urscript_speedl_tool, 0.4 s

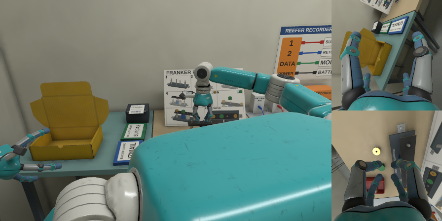R 148 423 873, 0 100 0, 81 0 59, 33, tips 0 -23 122, 22 0 121, 0 23 122, -23 0 122. L -366 349 517, 38 37 85, 87 19 -46, 126, tips 0 73 123, 73 0 123, 0 -73 123, -73 0 123. Base. Camera 532, -1 40 92, 100 3 0

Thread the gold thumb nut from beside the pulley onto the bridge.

speedl(in_tool([-0.021, -0.059, 0.048, -0.01, 0.01, -1.83]), a=5) # right
rq_move(181) # right
set_thumb([0.000, -0.002, 0.000]) # right
set_index([0.008, 0.000, -0.001]) # right
set_middle([0.000, 0.001, 0.000]) # right
set_ring([-0.001, 0.000, 0.000]) # right
speedl(in_tool([0.000, 0.000, 0.000, 0.00, 0.00, 0.00]), a=5) # left
rq_move(0) # left
set_thumb([0.000, 0.000, 0.000]) # left
set_index([0.000, 0.000, 0.000]) # left
set_middle([0.000, 0.000, 0.000]) # left
set_ring([0.000, 0.000, 0.000]) # left
set_base([0.000, 0.000, 0.000])
